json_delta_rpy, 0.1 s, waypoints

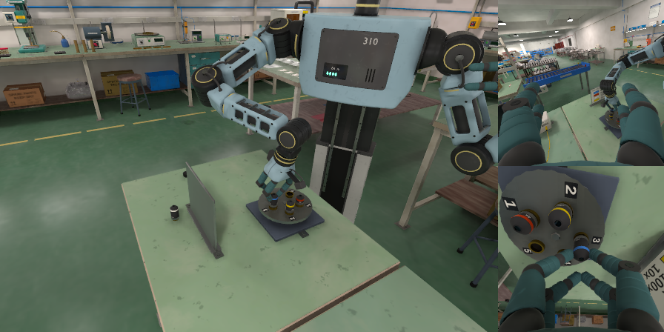R 329 -126 97, -13 -28 -95, 91 -42 0, 18, tips 19 -17 130, 19 18 131, -19 6 127, -19 -6 127. L 310 290 476, 49 -87 -7, -87 -48 -16, 112, tips 19 66 131, 19 -66 131, -19 -66 131, -19 66 131. Base. Camera 975 134 596, -76 -40 -51, -47 88 2

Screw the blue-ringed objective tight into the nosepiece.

{"right": {"position": {"x": -10.3, "y": 13.1, "z": -0.2}, "rotation": {"roll": -0.1, "pitch": 0.0, "yaw": -60.7}, "grip": 0.04, "thumb": {"thumb_x": -0.1, "thumb_y": 10.5, "thumb_z": -3.8}, "index": {"index_x": 0.0, "index_y": -17.5, "index_z": -6.7}, "middle": {"middle_x": 0.0, "middle_y": -4.7, "middle_z": -2.1}, "ring": {"ring_x": 0.0, "ring_y": 5.1, "ring_z": -2.3}}, "left": {"position": {"x": -0.4, "y": -0.1, "z": 0.1}, "rotation": {"roll": 0.0, "pitch": -0.1, "yaw": 0.0}}, "base": {"forward": 0.2, "left": -0.2, "turn_left": 0.0}}
